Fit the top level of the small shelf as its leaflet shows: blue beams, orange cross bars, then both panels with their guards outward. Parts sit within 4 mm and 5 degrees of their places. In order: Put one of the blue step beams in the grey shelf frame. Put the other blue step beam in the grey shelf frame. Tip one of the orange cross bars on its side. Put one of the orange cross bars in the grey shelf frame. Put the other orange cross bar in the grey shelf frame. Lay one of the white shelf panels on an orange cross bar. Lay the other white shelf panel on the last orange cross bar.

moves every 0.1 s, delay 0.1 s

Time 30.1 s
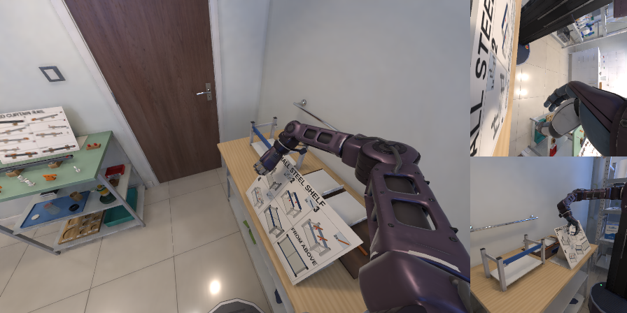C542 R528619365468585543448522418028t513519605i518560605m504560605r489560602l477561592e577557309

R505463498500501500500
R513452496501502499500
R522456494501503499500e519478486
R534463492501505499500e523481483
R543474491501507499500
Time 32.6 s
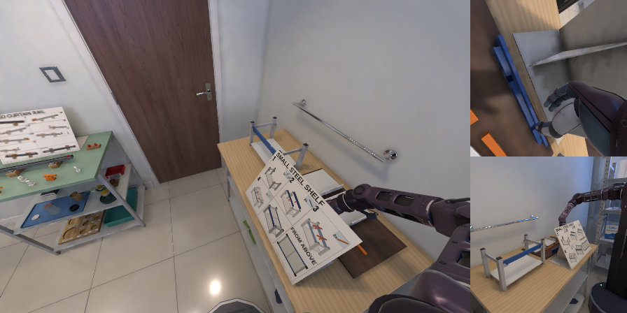C542 R592658336507582556416536459028t513519605i518560605m504560605r489560602l477561592e606566276

hold
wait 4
R499499500
hold
hold
R499508500
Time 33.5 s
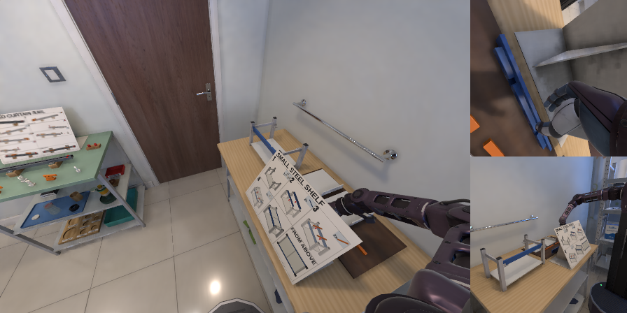C542 R591659336507582556416536459028t513519605i518560605m504560605r489560602l477561592e605566276

R499517501e494516504
R499522501e493521503
R499521499e494520501
R498517499
R499513499
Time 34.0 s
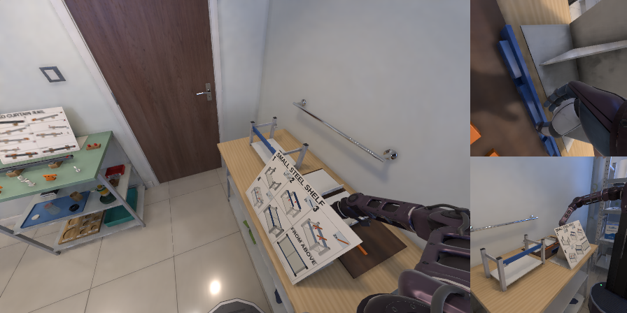C542 R591668336507582556416535459028t513519605i518560605m504560605r489560602l477561592e603574278

R499507500
hold
R499500499
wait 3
Rt500506500i500495500m500495500r500496500l500495500
hold
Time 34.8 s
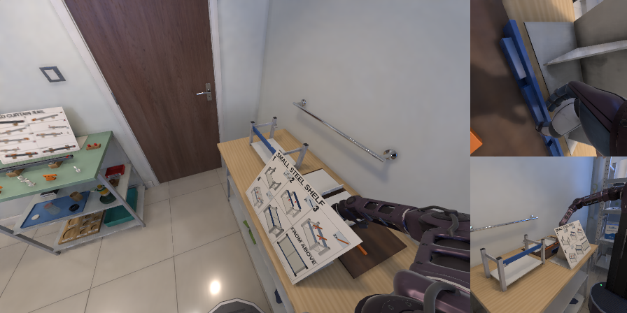C542 R591670336507582556416536459026t513520605i518559605m504558605r489559602l476560592e602576279

Rt500506500i500495500m500495500r500496500l500495500
Rt500505500i500495500m500495500r500496500l500494500
Rt499505500i500495500m500495500r500496500l500494500
Rt499505500i500495500m500495500r500496500l501493500
Rt500505500i500499500m500495500r500496500l501493499
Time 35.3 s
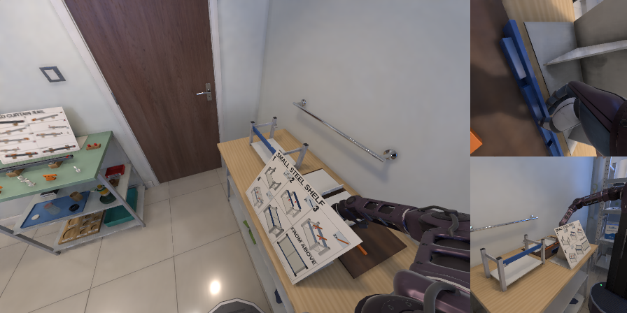C542 R591670336507582556416536459009t512529605i518551606m504550605r489552602l477551592e602576279

Rt500506500i500501500m500495500r500496500l500493499
Rt500501500m500495500r500496500
Rt500503499i500497500m500499500r500493500l500499500
Rt502518492i500489496m500496497
Rt504533483i499482493m500492495
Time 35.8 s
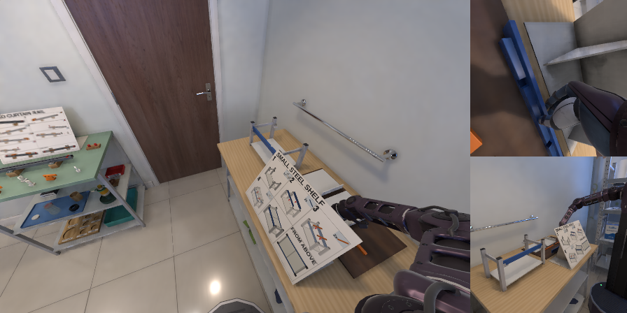C542 R591670336507582556416536459005t513531605i518550606m504547606r489544602l477544591e602576279

Rt506539474i499478489m500488493
Rt506538475
Rt506537476i499477489m502487493
R499498500
R499496500
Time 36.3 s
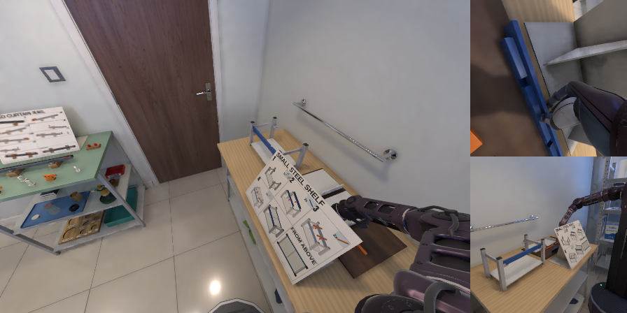C542 R591670336507582556416536459002t513534604i518550605m500546605r489542602l477545591e602576279

R500492500
R499487499e505494493
R499481499
R499478499t503536477i497476488
R499484500
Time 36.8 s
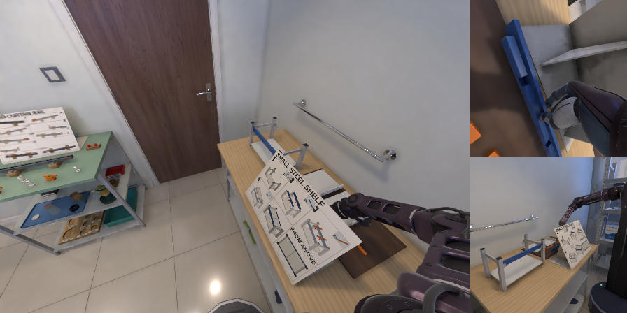C542 R591663336507582556416536459001t514534604i519551606m501546605r489542602l477545591e604572276

hold
hold
Rm504487493
hold
Rt504535477
hold
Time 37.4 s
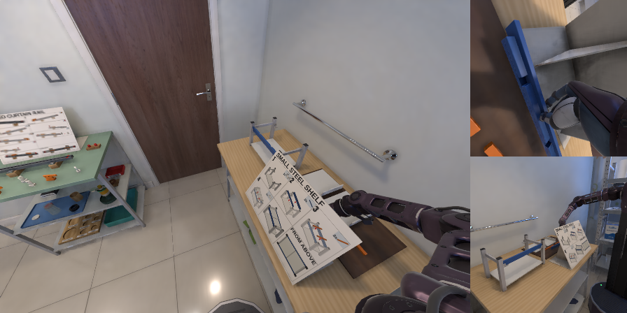C542 R591663336507582556416536459001t514534604i518551606m500546605r489542602l477545591e605571275

Rt503535477
hold
R499498499
Rt502536477
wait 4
R499480499
R499460499
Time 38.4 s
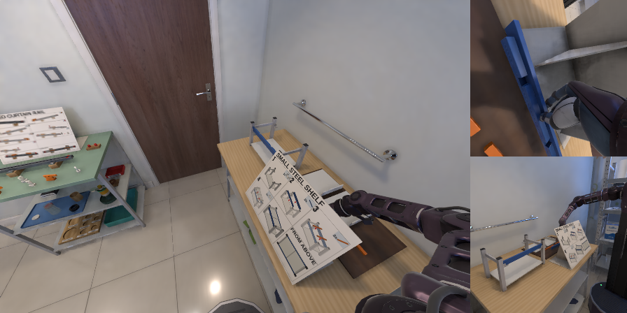C542 R591662336507582556416536459001t514534604i518551606m500546605r489542602l477545591e605570274

R499447500
R498447499
R499448499
R499449500
R499448500
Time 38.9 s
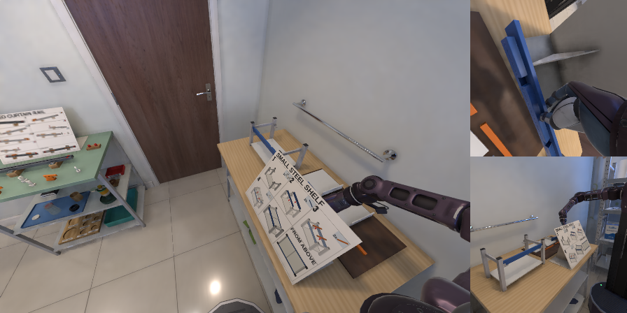C542 R591638336508582556416536459001t514534604i518551606m500546605r489542602l477545591e611558265

R499449499
R499448499
R499451500
R498467500
hold
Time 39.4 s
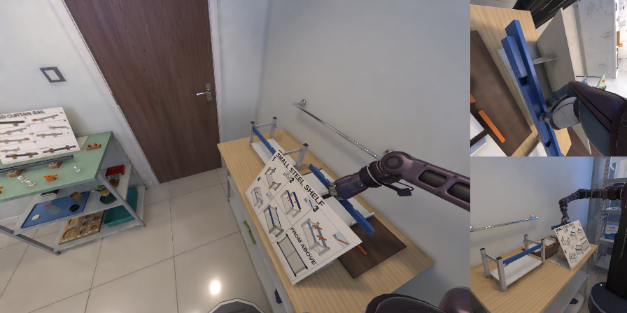C542 R592614336507582556416536459001t514534604i518551606m500546605r489542602l477545591e613553259

hold
hold
hold
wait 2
R498500499
hold
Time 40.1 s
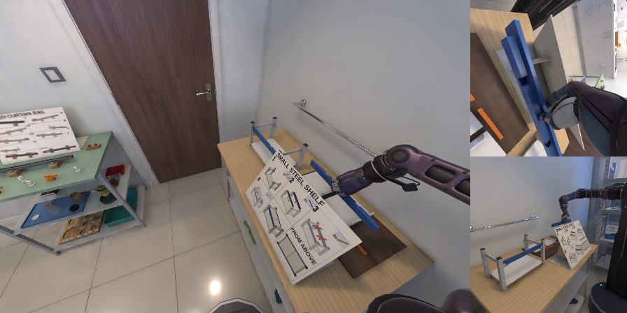C542 R591613336507582556416536459001t514534604i518551606m500546605r489542602l477545591e613553259

hold
R499499500
hold
B501501500
B505503498
B511505497
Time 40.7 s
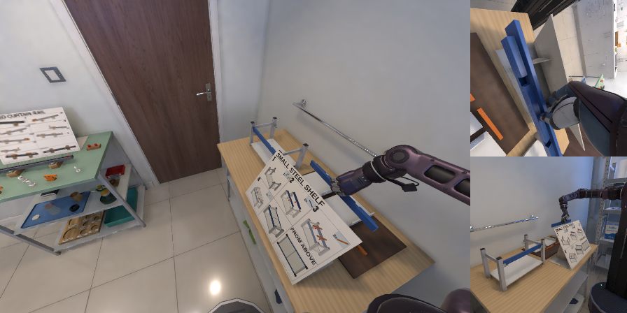C542 R591613336507582556416536459001t514534604i518551606m500546605r489542602l477545591e612553260

B517508495
B523511493
B528515491
B534517489
B539520488
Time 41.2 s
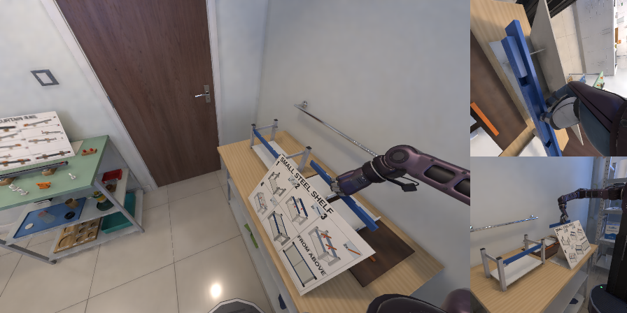C542 R591613336507582556416536459001t514534604i518551606m500546605r489542602l477545591e612553260

B543521487
B548524485
B553526483
B556528483
B559529482
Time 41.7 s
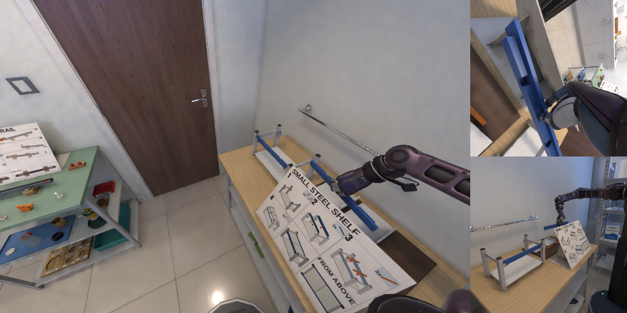C542 R591613336507582556416536459001t514534604i518551606m500546605r489542602l477545591e613553259

B562530481
B565532480
B566533480
B568533479
B568533479
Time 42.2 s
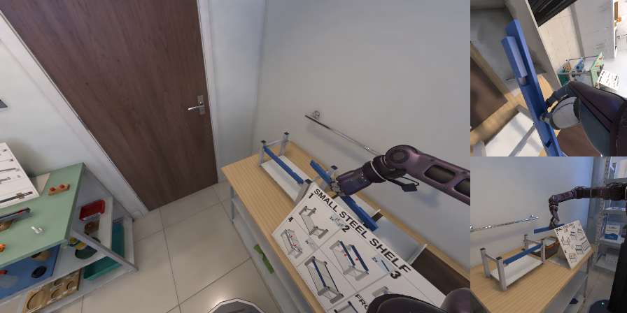C542 R591613336507582556416536459001t514534604i518551606m500546605r489542602l477545591e613553259

B568533479
B568533479
B569534478
B566533479
B565532480
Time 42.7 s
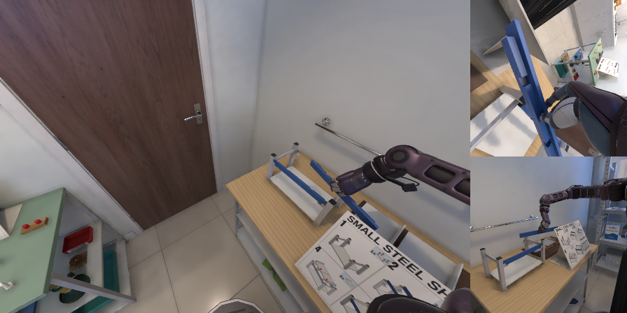C542 R591613336507582556416536459001t514534604i518551606m500546605r489542602l477545591e613553259

B561530481
B559529482
B556527483
B553526484
B548524485
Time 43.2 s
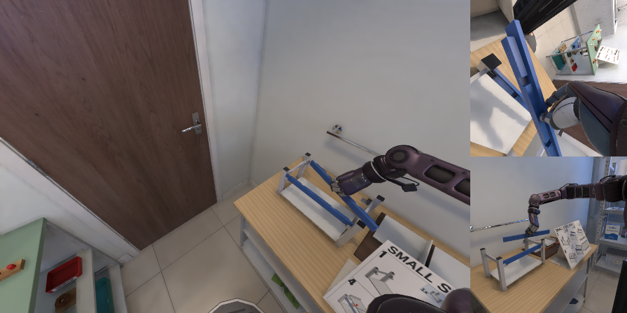C542 R591613336507582556416536459001t514534604i518551606m500546605r489542602l477545591e613553259

B544522486
B539520488
B533517490
B529514491
B523511493
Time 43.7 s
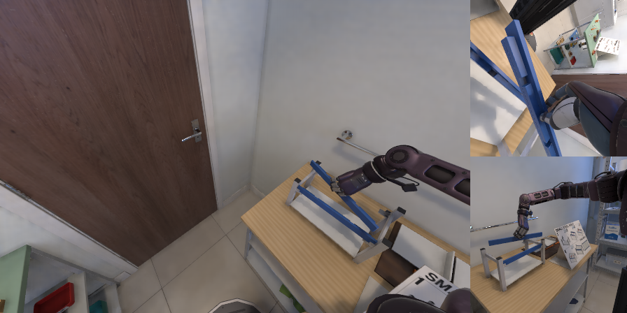C542 R592613336507582556416536459001t514534604i518551606m500546605r489542602l477545591e613553259

B517509495
B511506496
hold
hold
hold
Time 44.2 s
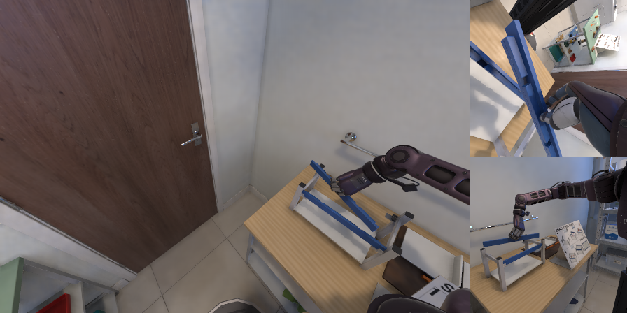C542 R592613335507582556416536459001t514534604i518551606m500546605r489542602l477545591e613553259

R506499504500511500500
R512500512500522500500
R516501515500528501500
R517501515500529501500
R517501514500529501500
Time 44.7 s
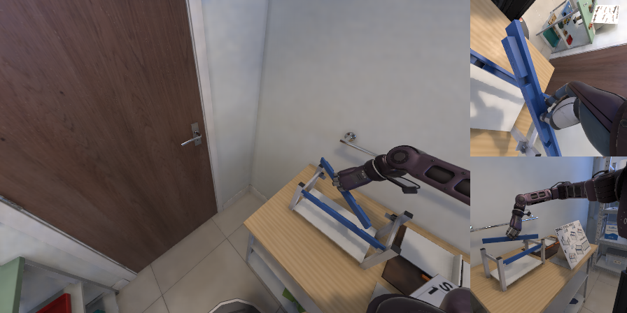C542 R599614341526583549406534492001t513534604i518551606m500546605r489542602l477545591e613553260

R516501513501529501500
R516500513501529501500
R515500513501529500500
R515500513500529500500
R515501512501529501500
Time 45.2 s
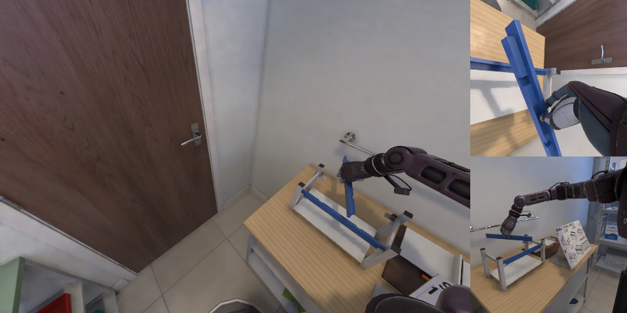C542 R607615347544583534412533534001t513534604i518551606m500546605r489542602l477545591e612554262

R515501511501528501500
R514501510501528500500
R513500510501529500500
R513500509501529500500
R513500508501529500500
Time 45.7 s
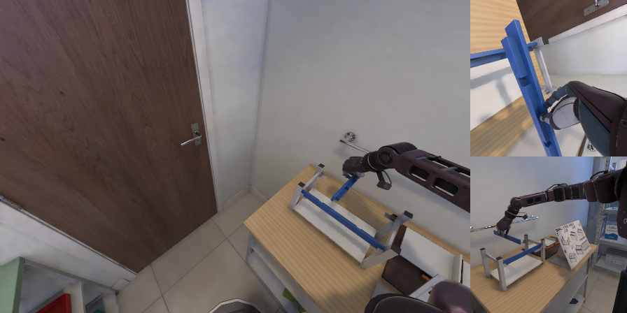C542 R615616351554584510438532572001t513534604i518551606m500546605r489542602l477545591e610557267

R512501507501529500500
R511501506501529500500
R510501504501529500500
R510500502501529500500
R509500501501529500500
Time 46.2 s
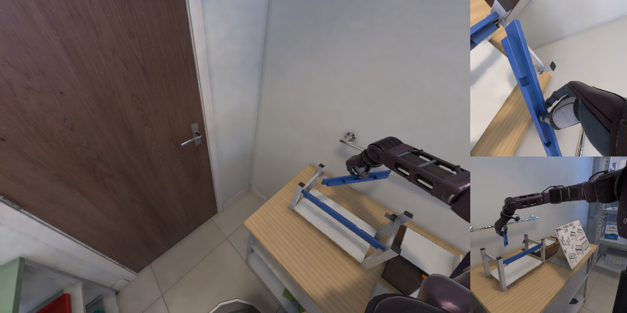C542 R622617353552584484479530593001t513534604i518551606m500546605r489542602l477545591e607560274

R507500499502529500500
R506501497501528499500e493502514
R506501496501529499500
R506501496501529499500
R506502495501529499500
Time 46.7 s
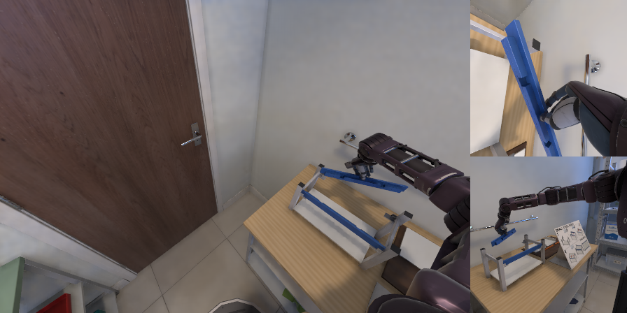C542 R625618352539584463526529592001t513534604i518551606m500546605r489542602l477545591e604562280

R505503495501528499500
R505506495501527500500
R505509495501525499500
R503507496500517499500
hold
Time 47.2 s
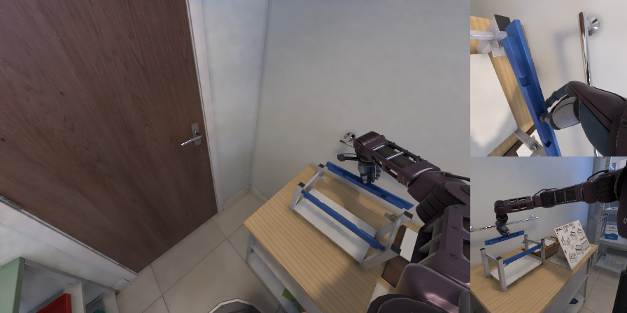C542 R628622349521584451562527574001t514534604i518551606m500546605r489542602l477545591e599565287

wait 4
R499498499
hold
hold
R499499499
R498501500
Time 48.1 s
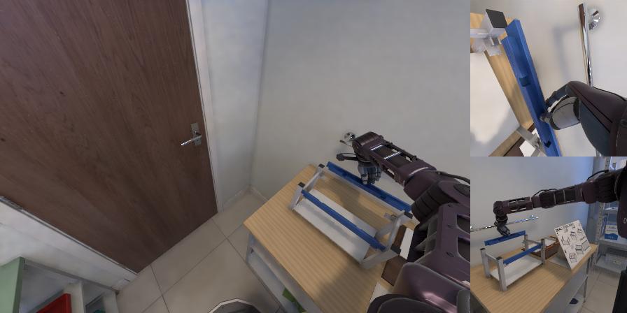C542 R628622349521584450563527573001t513534604i518551606m500546605r489542602l477545591e599565287

R496503502499499500500
R496503502
R497502501
R499501499
R499503499
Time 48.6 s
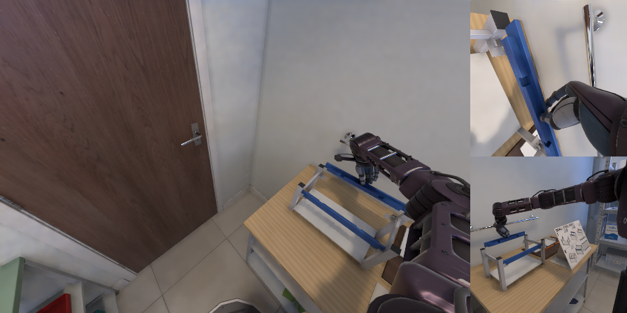C542 R627624350521584450562528573001t513534604i518551606m500546605r489542602l477545591e598566288

R499504499
R497504500
R498503500
R499503499
R500502498
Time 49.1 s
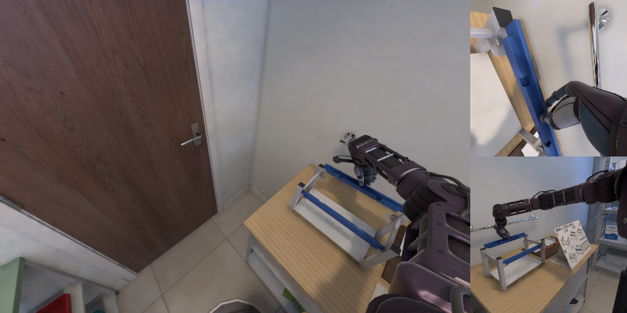C542 R627626351521584450562528573001t513534604i518551606m500546605r489542602l477545591e597567289

R500502497
R500503497
R499504499
R498504499
R499504499
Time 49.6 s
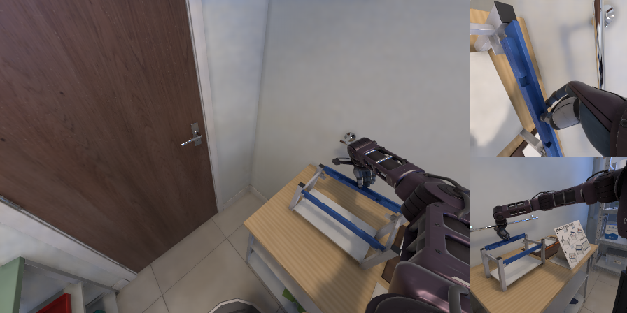C542 R627629350521584450562528573001t513534604i518551606m500546605r489542602l477545591e597568289

R499504499
R499505499
R498505499
R498505499
R499505499
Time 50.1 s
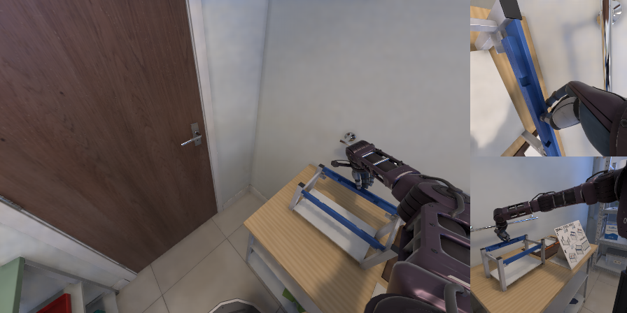C542 R627632350521584450562528573001t513534604i518551606m500546605r489542602l477545591e596570290

R499505499
R499504499
R499504499
R498503499
R498502498
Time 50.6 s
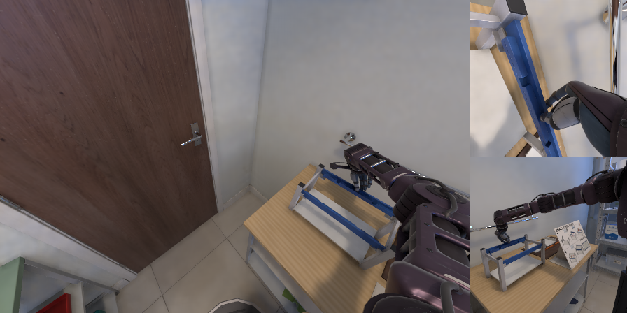C542 R627635350521584450562528573001t513534604i518551606m500546605r489542602l477545591e595571290

R498501498
hold
R500500500
hold
R500501500
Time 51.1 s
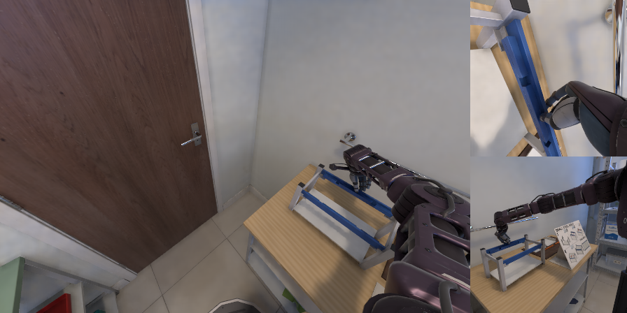C542 R627636350521584450562528573001t513534604i518551606m500546605r489542602l477545591e595571291

R498502499
R498503498
R498504498
R499504499
hold
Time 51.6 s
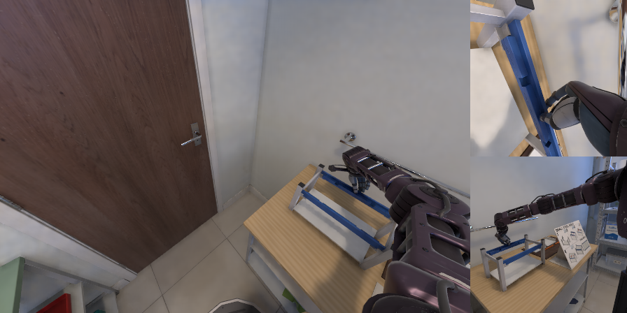C542 R627638350521584450562528573001t513534604i518551606m500546605r489542602l477545591e594573291

hold
Rt504534479i498477489
R499500499t502518492i499488496m502494497
Rt500499500i501500500m500501500
Rt500498500i500502500m500502500r500503500l500503500
Rt500496500i500504500m499504500r500505500l500505500
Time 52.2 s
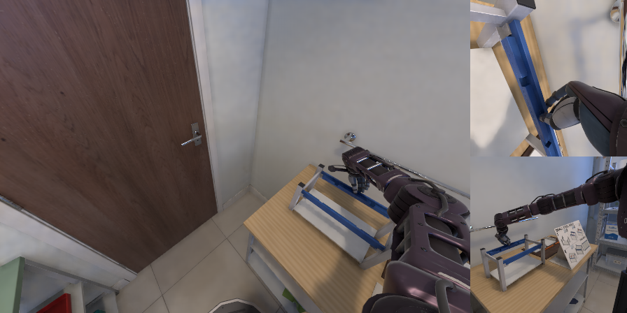C542 R627638350521584450562528573005t514532604i519552606m500547605r489543602l477545591e594573291

Rt500488500i500511500m499512500r499514500l500512500
Rt499485500i500512500m501511500r500512501l500511500
Rt499489500i499504499m502508500r500507500l500508500
Rt499496500r500506500l500506500
Rt500501500m502501500r500505500l500504500
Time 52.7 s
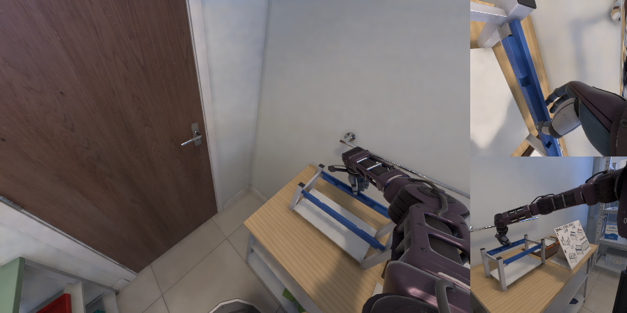C542 R627638350521584450562528573030t513518604i518562605m501560605r489556602l477558592e594573291

hold
Ri500499500
hold
R499498499
R499497499
R499491499
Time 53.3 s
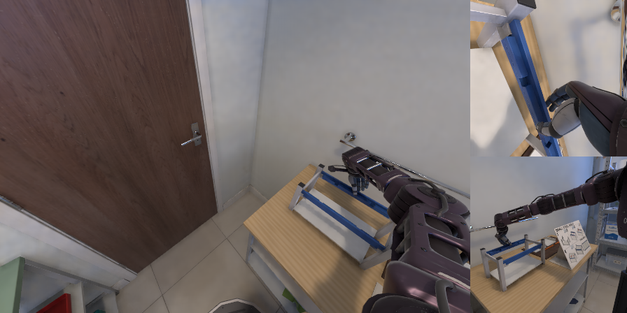C542 R627638350521584450562528573028t513519604i518560605m503560605r489560602l477561592e594573291

R499483499
R499475499e507486497
R499471499
R499475499
hold
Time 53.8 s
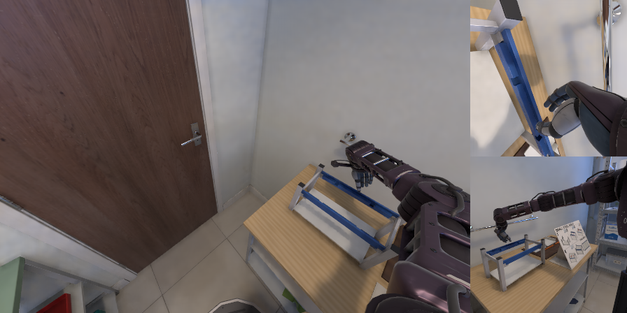C542 R627628350521584450562528573028t513519604i518560605m503560605r489560602l477561592e597567289

hold
hold
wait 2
Rt500499500i500502501m500499500
Rt500492501i499510502m501491495r501494498l500499500
Rt500481501i497520501m501482481r501481487l503487496
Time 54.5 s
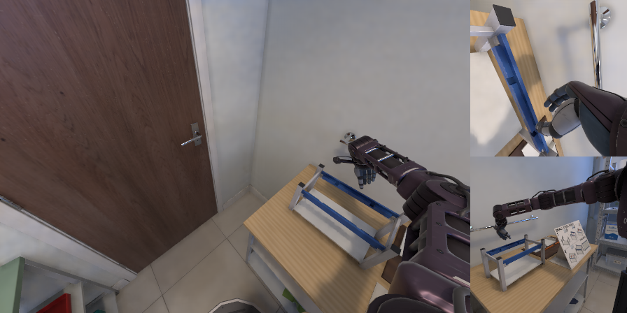C542 R627626350521584450562528573030t513517605i517563606m503557604r489559602l477561592e597567289

Rt500475499i496524498m502479466r502474469l505475483
Rt500478498i496518497m502487466r502482463l505474465
Rr501493473l502486467
Rr500499487
Rm500500497l500501492
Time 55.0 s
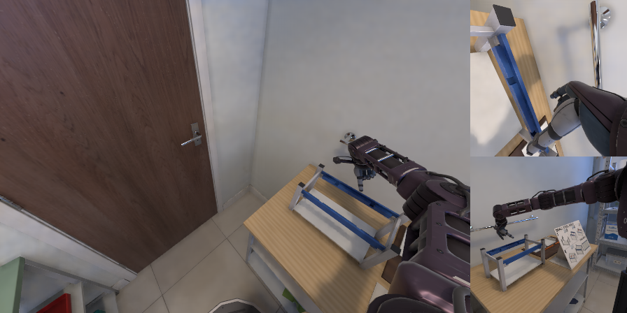C542 R627626350521584450562528573060t513490603i513589604m505536564r491533560l482532554e597567289

Rr500500495l500500496
Rr500501496 B498498499
B492492496
R500499498 B483483492
B473474488
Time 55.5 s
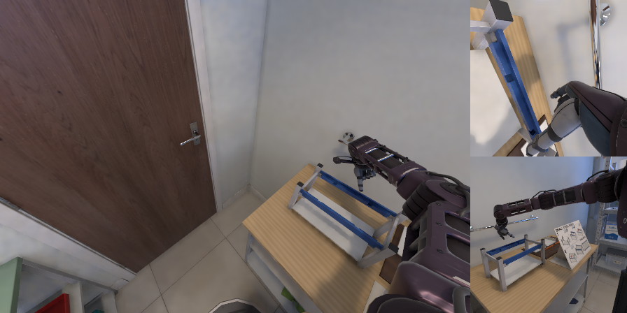C542 R628626350522584450562528573061t513489603i513589604m505537563r491534556l482532550e597567289

B465467484
B459462482
B454457480
B451455479
B450454478
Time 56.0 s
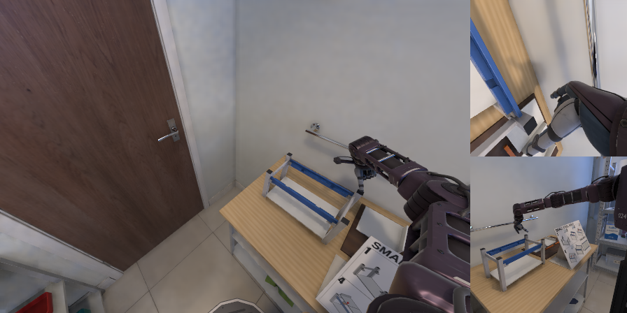C542 R627626350521584450562528573061t513489603i513589604m505537563r491534556l482532550e598567288

B452455478
B454457479
B458461481
B464467484
B473474488
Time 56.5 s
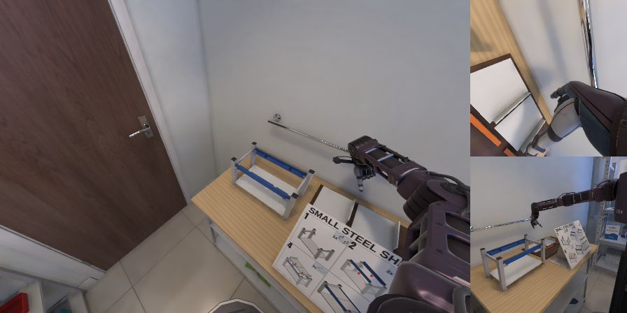C542 R626626351521584450562528573061t512489603i513589604m505537563r491534556l482532550e594567292

B481482492
B490490495
B495494497
B493490496
B486481493
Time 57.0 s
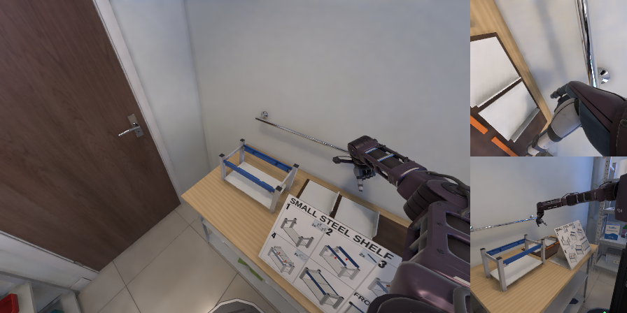C542 R628626350522584450562528573061t513489603i513589604m505537563r491534556l482532550e598567289

B479471488
R505500495 B472463484
B466455482
B462450480
B461448479
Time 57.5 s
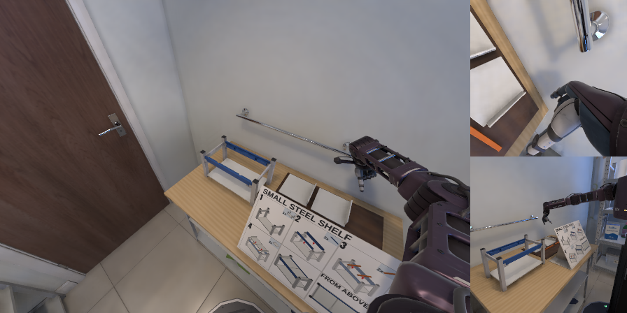C542 R627626350521584450562528573061t513489603i513589604m505537563r491534556l482532550e598567289

B460447478
B460447478
B462449479
B466454481
B471461484
